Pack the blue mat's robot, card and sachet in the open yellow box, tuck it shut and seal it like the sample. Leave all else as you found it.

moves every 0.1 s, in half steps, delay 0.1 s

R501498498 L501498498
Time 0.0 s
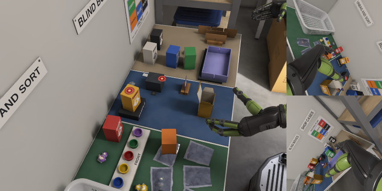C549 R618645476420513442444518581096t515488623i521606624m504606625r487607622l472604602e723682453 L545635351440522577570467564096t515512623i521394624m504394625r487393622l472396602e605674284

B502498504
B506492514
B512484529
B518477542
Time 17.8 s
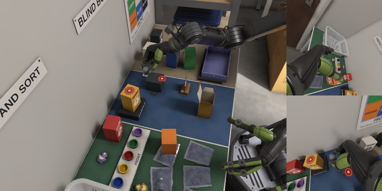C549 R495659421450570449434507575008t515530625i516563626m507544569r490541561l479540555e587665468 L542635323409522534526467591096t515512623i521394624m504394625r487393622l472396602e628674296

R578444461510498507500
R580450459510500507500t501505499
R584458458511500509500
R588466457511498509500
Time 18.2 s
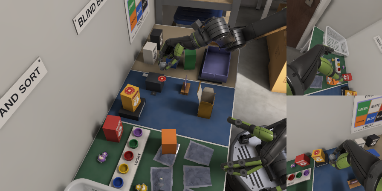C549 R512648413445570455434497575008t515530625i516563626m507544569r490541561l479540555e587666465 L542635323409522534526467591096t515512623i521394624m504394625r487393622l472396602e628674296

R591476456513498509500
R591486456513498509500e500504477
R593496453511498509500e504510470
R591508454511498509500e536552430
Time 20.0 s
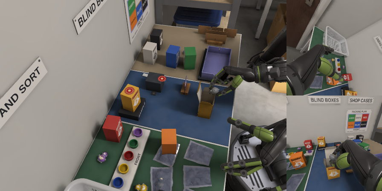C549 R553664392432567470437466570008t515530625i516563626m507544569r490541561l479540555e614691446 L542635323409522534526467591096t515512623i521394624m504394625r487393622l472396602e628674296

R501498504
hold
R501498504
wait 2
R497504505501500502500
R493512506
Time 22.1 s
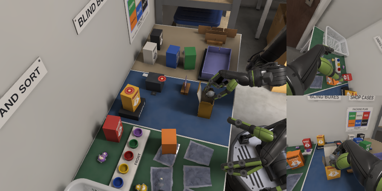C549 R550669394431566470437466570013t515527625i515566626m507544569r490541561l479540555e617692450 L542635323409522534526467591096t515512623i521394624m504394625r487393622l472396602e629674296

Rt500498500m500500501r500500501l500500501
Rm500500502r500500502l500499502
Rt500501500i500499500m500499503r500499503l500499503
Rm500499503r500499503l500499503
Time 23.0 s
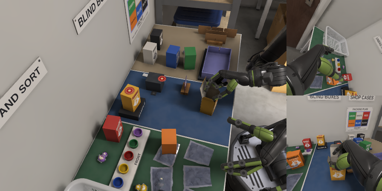C549 R550669393431566470437466570015t515526625i516568626m507543574r490540566l478539560e616692451 L542635323409522534526467591096t515512623i521394624m504394625r487393622l472396602e628674296

Re450472529
Re440462529
Re441458527
R502496499e426444531
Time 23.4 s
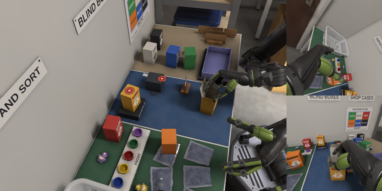C549 R551670393431566470437466570015t515526625i516568626m507544574r490540566l478539560e605685456 L542635323409522534526467591096t515512623i521394624m504394625r487393622l472396602e628674296

Re441448525
R503498503499500498500e468470513
Re487488506
hold
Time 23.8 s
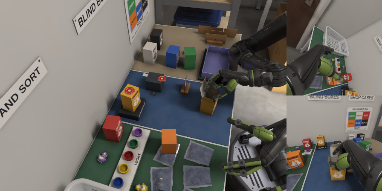C549 R550669394431566470437466570015t515526625i516568626m507544574r490540566l478539560e597678460 L542635323409522534526467591096t515512623i521394624m504394625r487393622l472396602e628674296

hold
R501498502
R501496502t500502499i500498499
R506484500e507508488
R512470505499498498500e516516483
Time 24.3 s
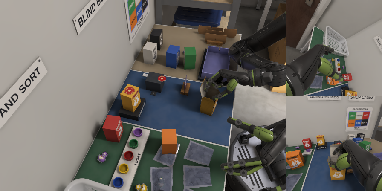C549 R550669394431567470437466570013t515527624i516566625m507544574r490540566l478539560e597678460 L542635323409522534526467591096t515512623i521394624m504394625r487393622l472396602e628674296

R512468536500490492500t500501500e521516517
R509472568498482486500e532520553
R503486591498478484500e551526577
R495500599497476482500i499500500e555512599
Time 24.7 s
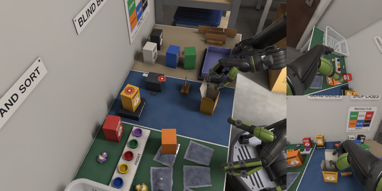C549 R553663403440571464428472563011t515528624i516566625m507544574r490540566l478539560e602682464 L543635323409522534526467591096t515512623i521394624m504394625r487393622l472396602e628674296

R482506597498474480500e542488613
R467506590498472480500e534470613
R452508582497472480500e529462602
R442508575497474480500
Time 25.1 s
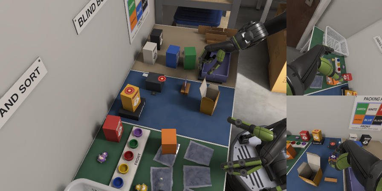C549 R546666425463579451412487545011t515528624i515566625m507544574r490540566l478539560e613678492 L542635323409522534526467591096t515512623i521394624m504394625r487393622l472396602e629674296

R437514564497476480500
R440520546497478482500
R462524519499484488500
R483522499498492494500
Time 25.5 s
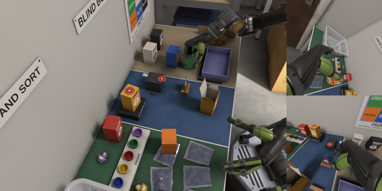C549 R534670435482582445405499530011t515528624i515566625m507544574r490540566l478539560e613672501 L542635323409522534526467591096t515512623i521394624m504394625r487393622l472396602e628674296

R496514493
hold
hold
hold
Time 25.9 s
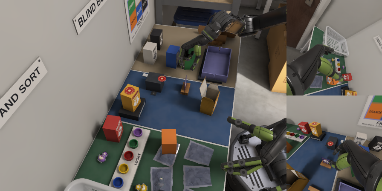C549 R533672434484582445404500529011t515528624i515566625m507544574r490540566l478539560e613672500 L542635323409522534526467591096t515512623i521394624m504394625r487393622l472396602e628674296

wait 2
R503498497
hold
R501498498
hold
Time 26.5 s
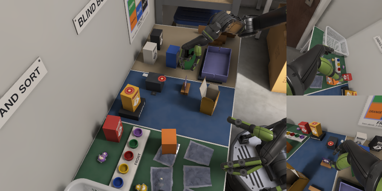C549 R533672433484582445404500529011t515528624i515566625m507544574r490540566l478539560e613673500 L542635323409522534526467591096t515512623i521394624m504394625r487393622l472396602e628674296

hold
hold
R499510490
R495524481500502500500
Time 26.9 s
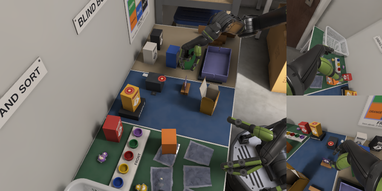C549 R533673433484582445404500529011t515528624i515566625m507544574r490540566l478539560e613673499 L542635323409522534526467591096t515512623i521394624m504394625r487393622l472396602e628674296

R491534476
R492536471
R494528479
R499516488
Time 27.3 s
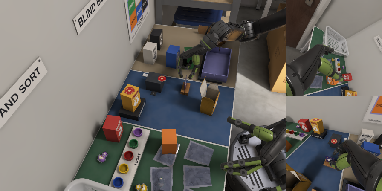C549 R531681427483582445404500530011t515528624i515566625m507544574r490540566l478539560e613677494 L542635323409522534526467591096t515512623i521394624m504394625r487393622l472396602e628674296

R501506496
hold
hold
Rt500504500i501496500
hold
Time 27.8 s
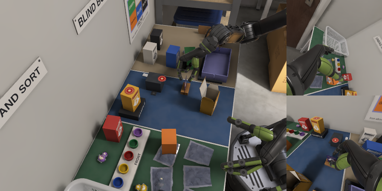C549 R531682426483582445405500530010t515529624i515565625m507544574r490540566l478539560e613677494 L542635323409522534526467591096t515512623i521394624m504394625r487393622l472396602e628674296

Rt499504500i500496500
Rt500504500i500496500
Rt500504500
Rt500504500i500496500
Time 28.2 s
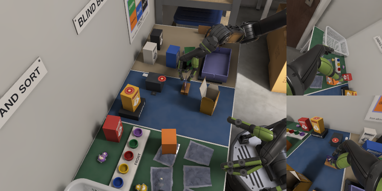C549 R531682426483582445405500530002t515534624i516560625m507544574r490540566l478539560e613677494 L542635323409522534526467591096t515512623i521394624m504394625r487393622l472396602e628674296

Rt500504500i501496500
Rt500504500i501496500
Rt500504500i501496500
Rt500504500i500496500
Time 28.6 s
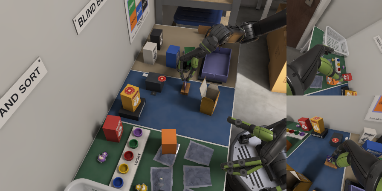C549 R531682426483582445405500530000t515539624i517555625m507544574r490540566l478539560e613677494 L542635323409522534526467591096t515512623i521394624m504394625r487393622l472396602e628674296

Rt500504500i500496500
Rt500502499i500498499
Rt500506497i501494497m500500498r500500498l500500498
Rm500500497r500500497l501500497
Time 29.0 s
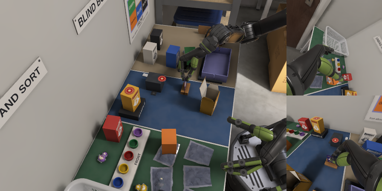C549 R531682427483582445405500530000t515541624i516553625m507544574r490540565l478539559e613677494 L542635323409522534526467591096t515512623i521394624m504394625r487393622l472396602e628674296

Rt500507498i501493498m500500497
Ri501494498m500500497r500500497l501501497e497494505
Rm500500497r500500497e492476523
Rm500500497r500500497l500500498e486458537
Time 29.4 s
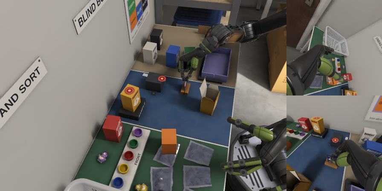C549 R531682426483582445405500530000t515541624i516553625m507544570r490540561l479540555e612675496 L542635323409522534526467591096t515512623i521394624m504394625r487393622l472396602e628674296

R501496502m500500497r500501497l500500498e485450542
Re484448538
Rm500500497l500501498e484448533
Re485450529
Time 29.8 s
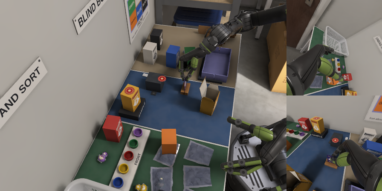C549 R531682427483582445405500530000t515541624i516553625m507544567r491541559l479540553e610667503 L542635323409522534526467591096t515512623i521394624m504394625r487393622l472396602e628674296

Rm500501498r499501499l500501499e489462520
hold
hold
hold
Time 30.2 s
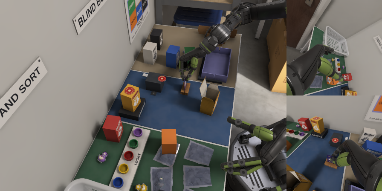C549 R531682427483582445405500530000t515541624i516553625m507545564r490542558l478541552e608659507 L542635323409522534526467591096t515512623i521394624m504394625r487393622l472396602e629674296

R502484499
R502468499
R504442499501502502500
R510420497501502504500
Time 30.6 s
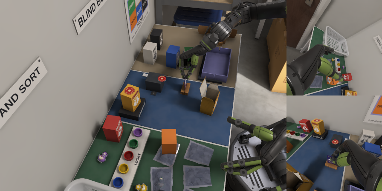C549 R531675427482582445405500530000t515541624i516553625m507545564r490542558l478541552e606657507 L542635323409522534526467591096t515512623i521394624m504394625r487393622l472396602e629674296

R522408490504504507500e472468497
R537406483505506511500
R545404481506506513500
R546404479506506513500
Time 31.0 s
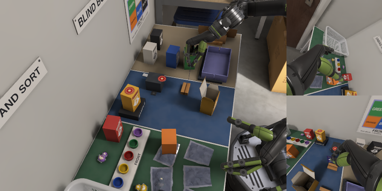C549 R538655424474582449406491534000t515541624i516553625m507545564r490542558l478541552e600651505 L542635323409522534526467591096t515512623i521394624m504394625r487393622l472396602e628674296

R549408474506506513500
R553418466506506515500
R558448448509508518500e440474434
R558482432510510520500e439484415
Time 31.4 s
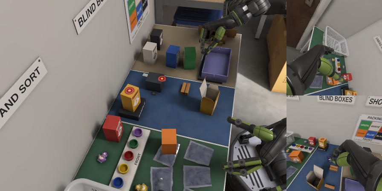C549 R549638417461581455410478538000t515541624i516553625m507545564r490542558l478541552e588645494 L542635323409522534526467591096t515512623i521394624m504394625r487393622l472396602e628674296

R546514435507508517500e457502421
R532536445506506513500e471490448
R524546452505506511500e469444465
R519556451505504511500e464408462
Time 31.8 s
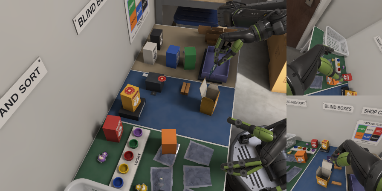C549 R555644405451578461415467542000t515541624i516553625m507545564r490542558l478541552e581644483 L542635323409522534526467591096t515512623i521394624m504394625r487393622l472396602e628674296

R517564451505504509500e464398446
R513554465504504505500e475414441
R509536479503502503500e486446456
R506518492e493474475
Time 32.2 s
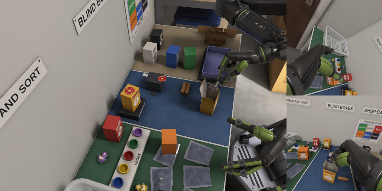C549 R558656396443575465420459543000t515541624i516553625m507545564r490542558l478541552e574622470 L542635323409522534526467591096t515512623i521394624m504394625r487393622l472396602e629674296

R504504501500500500500e498492494
Re499500498
hold
hold
